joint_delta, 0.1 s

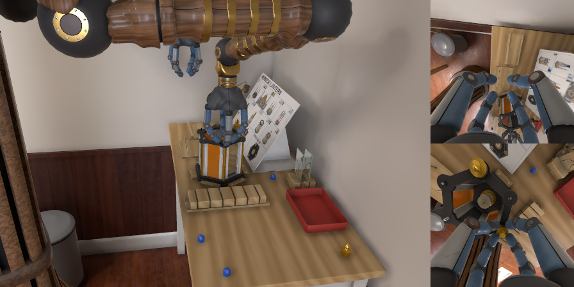R joints 30 94 -111 113 84 -70 -155, 576 -52 182, 0 -1 -100, -51 -86 1, 27, tips 0 -22 179, 24 0 179, 0 24 179, -23 0 179. L joints 59 93 -95 103 92 -83 -112, 677 347 300, 0 -1 -100, 92 40 0, 39, tips 0 29 179, 29 0 179, 0 -29 179, -29 0 178. Torso joints 408. Camera -122 -893 694, 55 71 -44, 80 -60 3

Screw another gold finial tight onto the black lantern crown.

R503500505501503495642482t500504500i495500500m500496500r505500500 L500502502500503498500499t500500500i500500500m499500500r499500500 T497
